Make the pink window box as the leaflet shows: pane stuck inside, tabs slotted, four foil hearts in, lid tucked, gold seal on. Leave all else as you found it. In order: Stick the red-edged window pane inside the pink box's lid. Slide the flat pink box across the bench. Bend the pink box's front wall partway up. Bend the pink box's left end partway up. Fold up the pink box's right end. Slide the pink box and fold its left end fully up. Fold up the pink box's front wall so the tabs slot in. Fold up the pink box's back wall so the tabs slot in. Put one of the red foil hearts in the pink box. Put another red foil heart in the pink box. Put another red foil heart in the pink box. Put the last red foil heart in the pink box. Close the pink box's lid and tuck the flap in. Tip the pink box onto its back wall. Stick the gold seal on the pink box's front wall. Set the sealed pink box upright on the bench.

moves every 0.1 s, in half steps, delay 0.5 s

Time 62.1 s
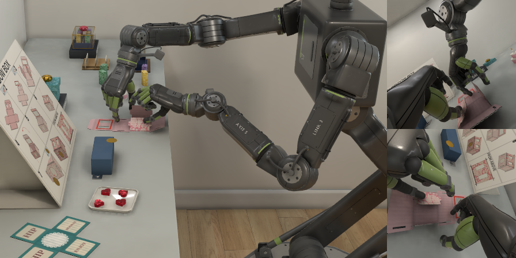C524 R458683691511598516446519418035t515513624i515580625m506544574r490540566l478539560e521636751 L469674674425564515563577487033t515486624i515420625m506456574r490459566l479460559e574688616

hold
hold
Lt501501500
hold
hold
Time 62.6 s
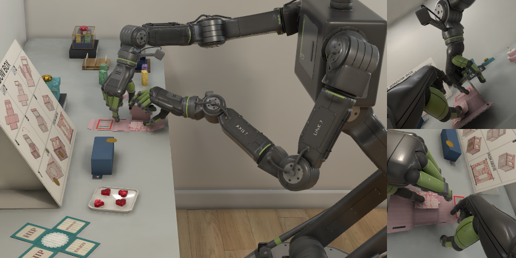C524 R458683691511598516446519418035t515513624i515581625m506544574r490540566l478539560e521636751 L469677675425564515563577487033t515486624i515420625m506456574r490459566l479460559e575689618

Lt501502501
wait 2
L501498498
L501490496
L501480490
L502476486
L502480483t499500499
L500484482t499499499
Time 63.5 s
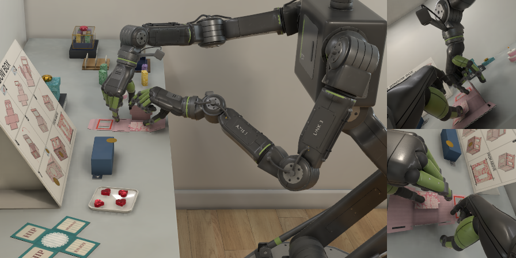C524 R458683691511598516446519418035t515513624i515581625m506544574r490540566l478539560e521636751 L469677675425564515563577487033t515486625i515420625m506456574r490459566l479460559e575689618

Ri499507500 L500486482
L500490482
L502494483
L502496486
L501500487
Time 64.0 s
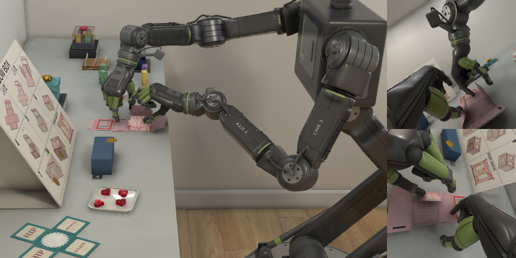C524 R458683691511598516446519418035t515513624i515581625m506544574r490540566l478539560e521636751 L469673673425564515563577487035t516488625i515420625m506456574r490459566l479460559e574688615

L501500487
L501500487
L501502487
L501504490
L501502493
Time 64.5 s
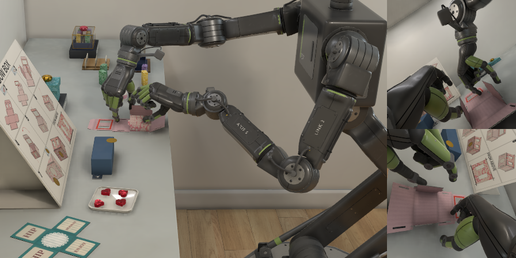C524 R458683691511598516446519418035t515513624i515581625m506544574r490540566l478539560e521636751 L469671667425564515563577487034t515486624i515420625m506456574r490459566l479460559e574687610

hold
L502498501
hold
hold
hold
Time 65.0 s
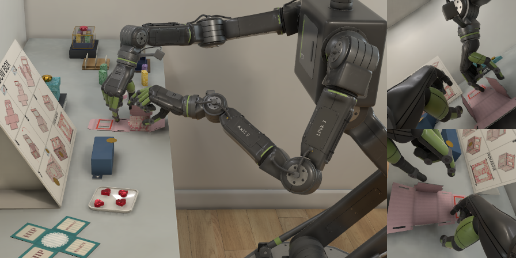C524 R458683691511598516446519418035t515513624i515580625m506544574r490540566l478539560e521636751 L469672664425564515563577487034t515486624i515420625m506456574r490459566l479460559e575686608

L535500494500504500500
Ri498506500 L570504490501506498500
L578508502500506500500e555508474
L565510523500506500500
L550514544
Ri499506500 L536516559
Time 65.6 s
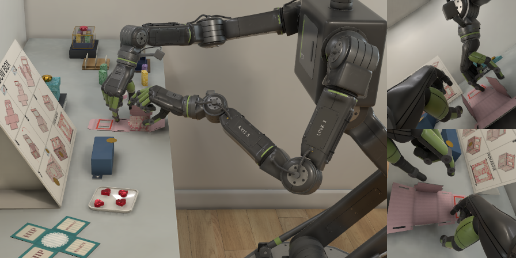C524 R458683691511598516446519418035t515513624i515580625m506544574r490540566l478539560e521636751 L469672664425564515563577487034t515486624i515420625m506456574r490459566l479460559e575686608

L518518564
Ri500506500 L499516558
L484510536
L474504512
L474498499
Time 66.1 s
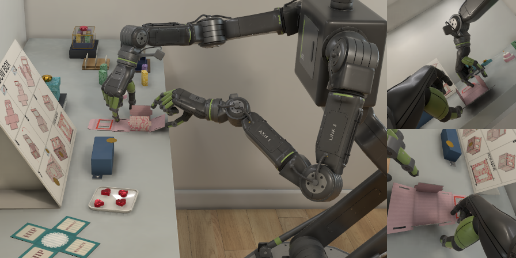C524 R458683691511598516446520418034t515513624i514580625m506544574r490540566l478539560e521636751 L486674668426564519562577484034t515486624i515420625m506456574r490459566l479460559e588689605

L479494497
L482490500
L484484500
L484484500
L482484500
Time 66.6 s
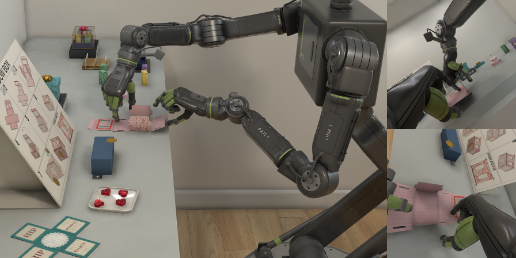C524 R458683691511598516446519418035t515513624i515581625m506544574r490540566l478539560e521636751 L485678680426565519563576484034t515486624i515420625m506456574r490459566l479460559e587693617

L482488500e477490496
L484492500
L486498498
L487502499
L489502501
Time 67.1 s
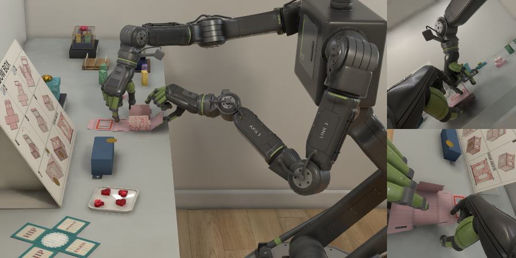C524 R458683691511598516446519418035t515513624i515581625m506544574r490540566l478539560e521636751 L480676680426565519563576484034t515487624i515420625m506456574r490459566l479460559e581691617

L492502501
L493500499
L494500500
Ri499505501
L500498500
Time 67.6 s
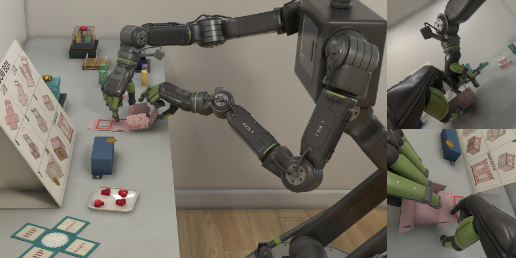C524 R458683691511598516446519418035t515513624i515581625m506544574r490540566l478539560e521636751 L476674679426565519563576484034t515487624i515420625m506456574r490459566l479460559e577690617

L511494499t500498501
Ri499505500 L521490494
L525484474
L523480453
Ri499505499 L513486464
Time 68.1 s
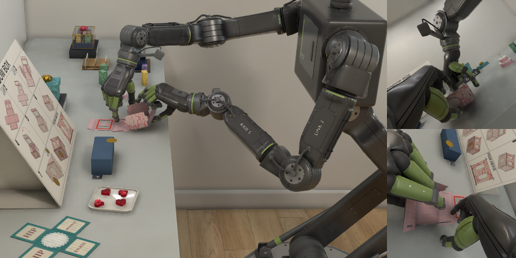C524 R458683691511598516446519418035t515513624i515581625m506544574r490540566l478539560e521636751 L474675679426565519563576484035t515488624i515420625m506456574r490459566l479460559e576689617

Lt500500499
hold
hold
hold
hold
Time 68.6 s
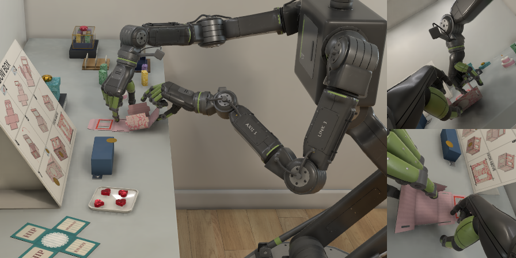C524 R458682691511598516446519418034t515513624i515580626m506544574r490540566l478539560e521636751 L478673676426565519563576485034t515486625i515420625m506456574r490459566l479460559e579689612

L497498500
L492496501
Ri500505501 L489498501
L486502501
L487504499
L490504499
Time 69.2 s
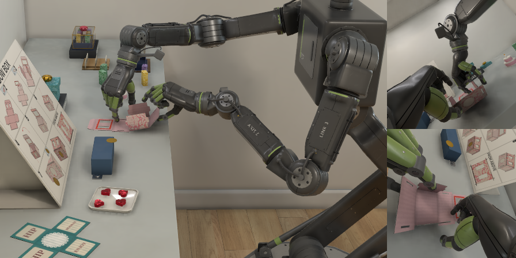C524 R458683691511598516446519418035t515513624i515580625m506544574r490540566l478539560e521636751 L479671673426565519563576484034t515487624i515420625m506456574r490459566l479460559e579689610

L493506499
L496506499
L497508500
L497510500
L497508500
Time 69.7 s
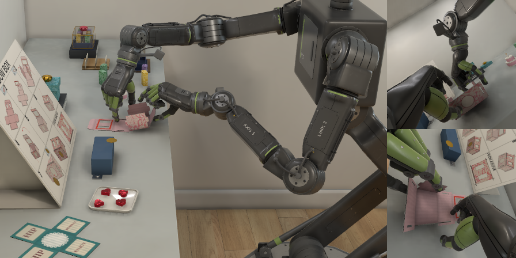C524 R458682691511598516446519418035t515513624i515580626m506544574r490540566l478539560e521636751 L475672673426565519563576484034t515487624i515420625m506456574r490459566l479460559e577688611

L500506500t499499501
hold
L500500500
Ri499504500
hold
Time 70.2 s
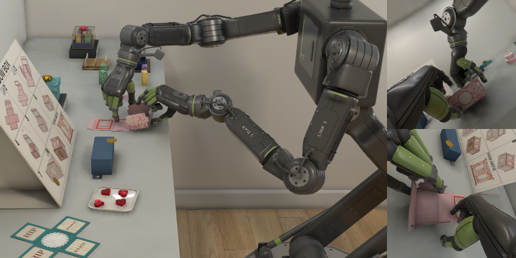C524 R458682691511598516446519418035t515513624i515580626m506544574r490540566l478539560e521636751 L474674673426565519563576484034t515487624i515420625m506456574r490459566l479460559e578688612

hold
Ri499504499 Lt500497499
L506500502
L516502503499502502500
L523500510499504502500e511502491
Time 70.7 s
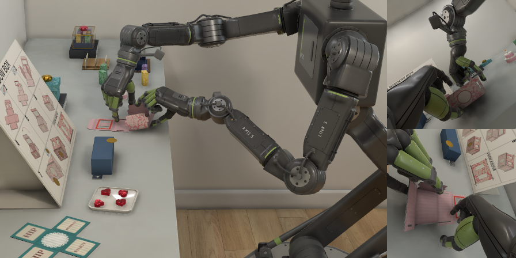C524 R458682691511598516446519418035t515513624i515581626m506544574r490540566l478539560e521636751 L474675672426565519563576485035t515488625i515420625m506456574r490459566l479460559e578689612

Ri500504501 L529496518e510504501
L526490525t500501500
L517484529
L504482522
L491482511
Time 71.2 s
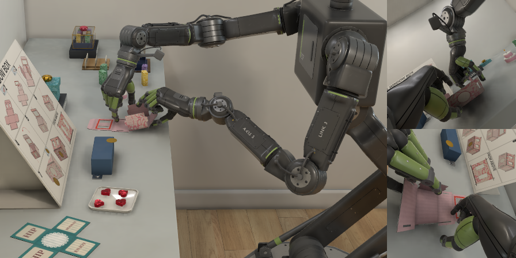C524 R458683691511598516446519418035t515513624i515580625m506544574r490540566l478539560e521636751 L475676673426565519562576484033t515486624i515420625m506456574r490459566l479460559e579689612

L485484502
L482486500
L482492500
L482494500
L482498500
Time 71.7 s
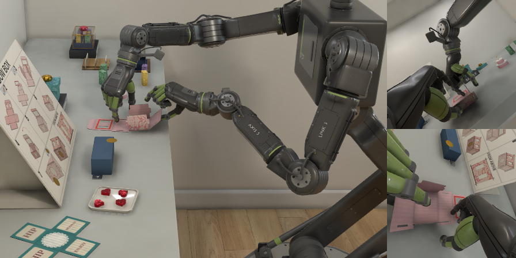C524 R458683691511598516446519418035t515513624i515581625m506544574r490540566l478539560e521636751 L480673679426564520562577483033t515486624i515420625m506456574r490459566l479460559e580690614

L484502500
Ri500503501 L489504501
L492508501
L497512500
Ri500503500 L501516498
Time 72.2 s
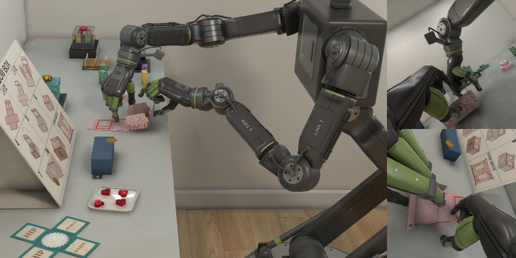C524 R458683691511598516446519418035t515513624i515581625m506544574r490540566l478539560e521636751 L475670679426564520562576483034t515487624i515420625m506456574r490459566l479460559e575688615

L501516498
L500512500t500498501
L500508500
Ri500502500
L498504499t500498500
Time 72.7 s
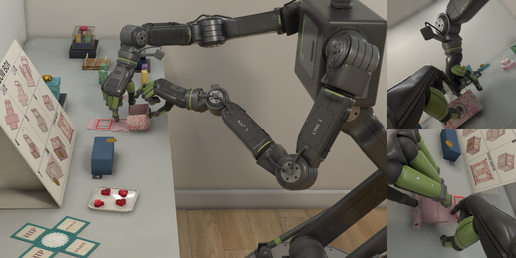C524 R458682691511598516446519418035t515513624i515581626m506544574r490540566l478539560e521636751 L472672679426564520562576483035t515488624i515420625m506456574r490459566l479460559e574688616

Lt500498500
hold
Lt500498500
Ri501501500
L504500498
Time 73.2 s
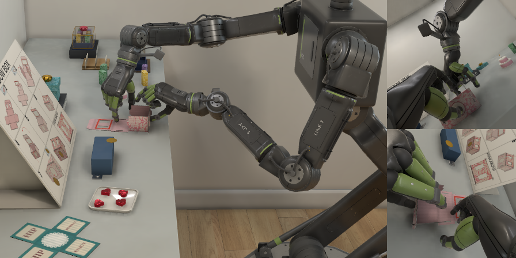C524 R458682691511598516445519418035t515513624i515581626m506544574r490540566l478539560e521636751 L473675679426565520562576483035t515488625i515420625m506456574r490459566l479460559e575689616

L515496498500502500500
Ri501501500 L522490482t499498499
L521482458t499500499e510490450
L513482455t500501500e505486451
L506488478
hold
L502498501
Ri500501500
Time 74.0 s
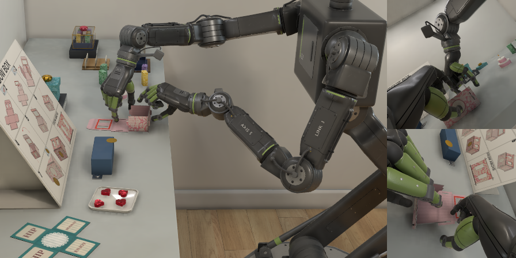C524 R457683691511598516445519418035t515513624i515581625m506544574r490540566l478539560e521636751 L475674679427565521562576482033t515486625i515420625m506456574r490459566l479460559e577689614

L494498500
L483498501
Ri501500501 L476488503
L475476502
L475468502
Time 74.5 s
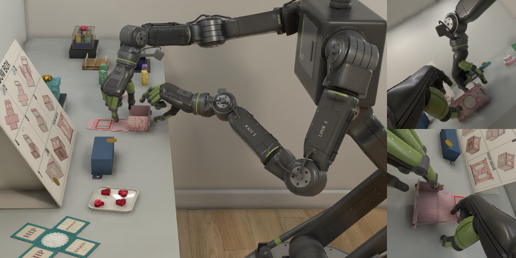C524 R458683691511598516445519418035t515513624i515581625m506544574r490540566l478539560e521636751 L477672672426565521562576482033t515486625i515420625m506456574r490459566l479460559e578687607

L470468500
L467472501
L467480501
L470486500
L470490500
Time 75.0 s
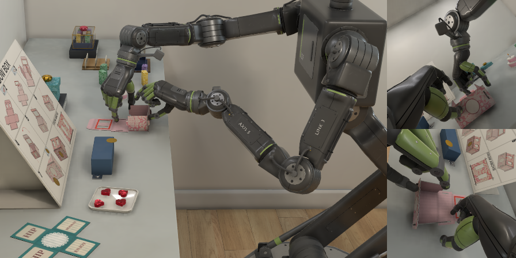C524 R458683691511598516445519418035t515513624i515581625m506544574r490540566l478539560e521636751 L472669672426564521562576483034t515486625i515420625m506456574r490459566l479460559e573685608

L473492500
L476494500t499501499
L483496501
hold
Ri499500500 L510500501t499501500
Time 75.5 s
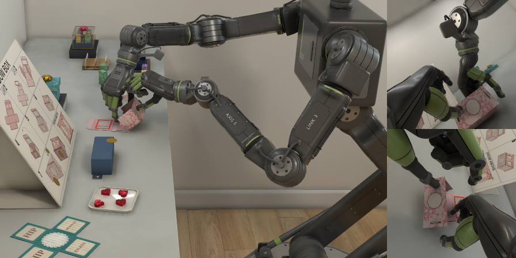C524 R458683691511598516445519418035t515513624i515581626m506544574r490540566l478539560e521636751 L464663672427565521562576483033t516486625i515420625m506456574r490459566l479460559e564681609

Ri499500500 L528502498
L541508499t500501501e526514488
Ri501500500 L544514499e531516490
Ri501500500 L540518500e532518494
L533518499e531516498
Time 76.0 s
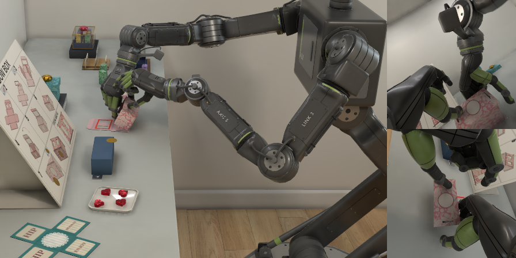C524 R457683691511598516445519418035t515513624i515580626m506544574r490540566l478539560e521636751 L458662672427565521562576483034t515487624i515420625m506456574r490459566l479460559e560679610

L523514501e523510499
Le510504498
L504500501t500499500
hold
hold
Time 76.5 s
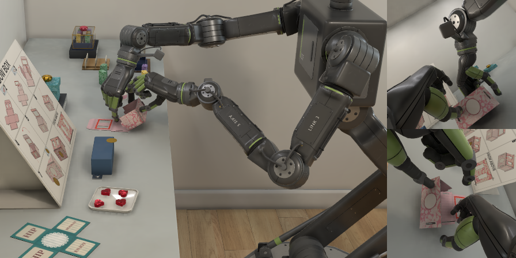C524 R458683691511598516445519418035t515513624i515580625m506544574r490540566l478539560e521636751 L468665672426565521562576483034t515487624i515420625m506456574r490459566l479460559e568683608

R501484508504504498500t500488500i501513500 L508484499500500494500
R497462519503508497500t500482500i502521500 L516472500498502487500
R492452533500506500500i501518499 L513476501494504479500
R493464547500504500500i500506500 L506486502491506471500
R497476543494508498500i499499500 L503490503490506469500
R499486531484512494500 L500492503491506468500
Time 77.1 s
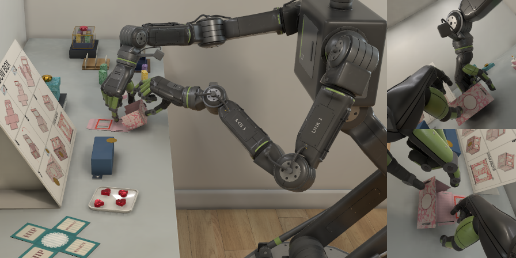C524 R458683691511598516445519418035t515513624i515580625m506544574r490540566l478539560e521636751 L470667672426564521562576483034t515487625i515420625m506456574r490459566l479460559e571684608

R503494521478518491500 L500492503491506468500
R504496520477522490500e511512533 L499492504491508468500
R507496519477522490500 L497496503491508468500
R510498516475522492500 L497496503491506468500
R512502511475522492500 L497498503492506469500
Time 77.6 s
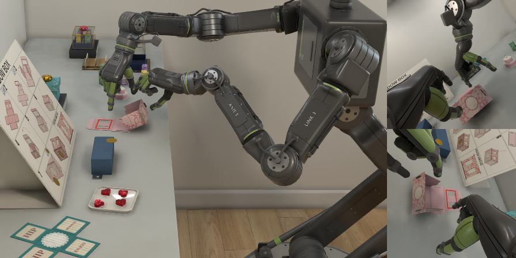C524 R456675699513598516441520422062t515495624i516600625m506544574r490540566l478539560e521632757 L473663672440577520574563477034t515487625i515420625m506456574r490459566l479460559e560676604

R512502511475522492500 L497498503492506469500
R512502508474522490500 L496498502491506468500
R513504506474522490500 L496498502491506468500
R512506505477522490500 L495498503491506468500
R512504505477522490500 L496498502491506471500
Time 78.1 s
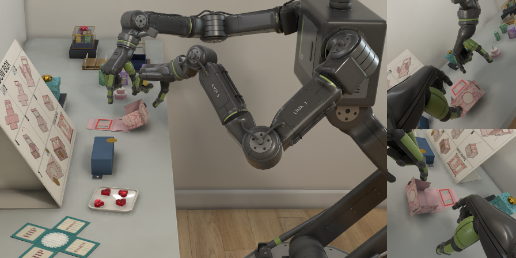C524 R457674704522597490428509432062t515495624i515598625m506544574r490540566l478539560e525637767 L473663673470594516589533467034t515487625i515420625m506456574r490459566l479460559e548665605

R512504505474522490500 L497500503491506471500e470458525
R512504505474522490500 L497504503491504471500e473452519
R510504504475522492500 L497522503495502482500e488472505
R510504504478520491500 L502542504e503504497
R508502499486512495500 L511550502
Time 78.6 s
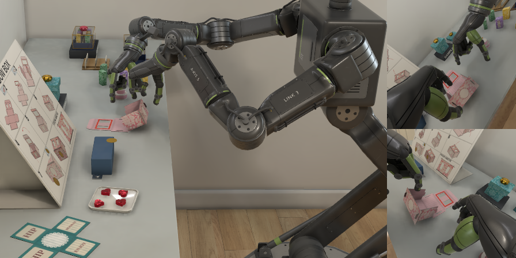C524 R460675705525590465416502446062t515495624i515598625m506544574r490540566l478539560e531645776 L473663674498599510592506461034t515487625i515420625m506456574r490459566l479460559e538655612

R504498498 L520542502
L520534499
L517530499
L513528501
L507526501
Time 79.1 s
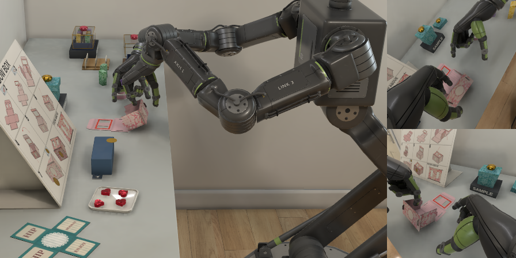C524 R462676706522576439406500466062t515495624i515598625m506544574r490540566l478539560e539652782 L473668675521598503589482457034t515487625i515420625m506456574r490459566l479460559e534648615

L504522498
L503518497
L501510498
hold
Lr500501500
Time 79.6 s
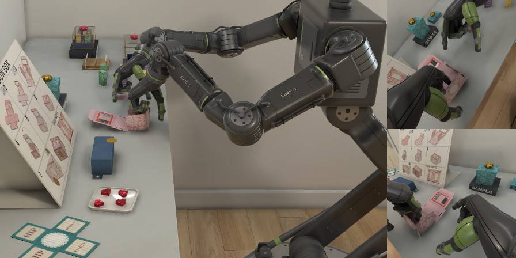C524 R462676706521574437405500468062t515495624i515598625m506544574r490540566l478539560e539653783 L477678676521598503589483458034t515487625i515420625m506456574r490459566l479460559e538654613

L504504498500500497500
Li500498501
hold
Lr500500501
R503498497
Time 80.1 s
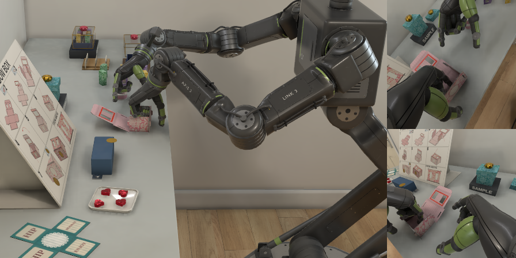C524 R462676706521574437405500468062t515495624i515598625m506544574r490540566l478539560e539653783 L477682676520598504589484458033t515487625i515421625m506456574r490460566l479460559e539656612

hold
Li501498500
Li501497500r500499500
hold
R501498498 Lr500499499
R505506491503504500500
R512520481506508500500
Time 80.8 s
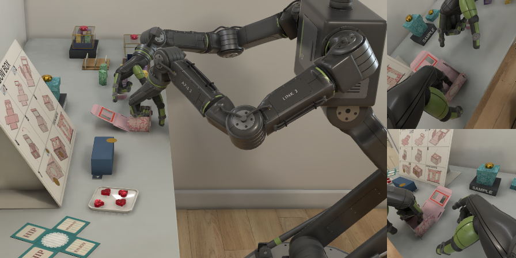C524 R463676706521574437405500468062t515495624i515598625m506544574r490540566l478539560e539653782 L477682676520598504589484458033t515487625i515421626m506456574r490460566l479460559e539656612

R517530472507510501500 Li500497500r500501500
R518534471509512502500
R515524465507510504500
R510512455e490504481 Li500497500
R507502461
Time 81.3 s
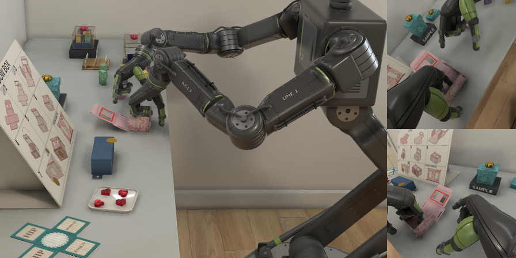C524 R463677705521575437405500469062t515495624i515598625m506544574r490540566l478539560e539653782 L477682676520598504589484458033t515487625i515420625m506456574r490459566l479460559e539656612

R507496480 Li500497500
R511492491496504499500
R515486492489512498500 L503504500i500496501
R518482486484520497500
R520482480484522497500i501499501 Li500495501
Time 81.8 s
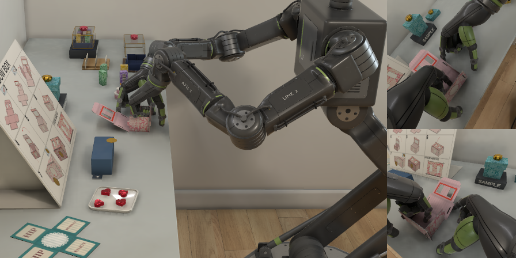C524 R466684696514579440403500477062t515495624i515599625m506544574r490540566l478539560e540656780 L477682676520598504589483458034t515487625i515420625m506456574r490460566l479460559e539656612

R520484477484522500500
R517488478486522501500i502498501
R513492482489516501500i502497501 Li501495500
R509496489494508500500
R503498497
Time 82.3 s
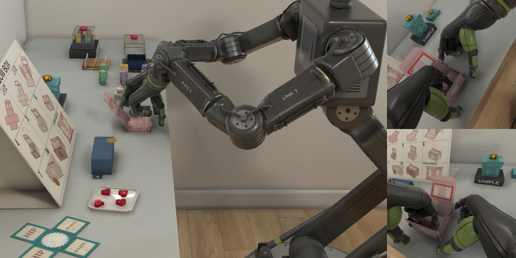C524 R468682692510574434401500486062t515495624i514599625m506544574r490540566l478539560e542658781 L477682676520598504589483458033t515487625i515421625m506456574r490460566l479460559e539656612

Ri500498500
hold
hold
Ri500500499
R502498501
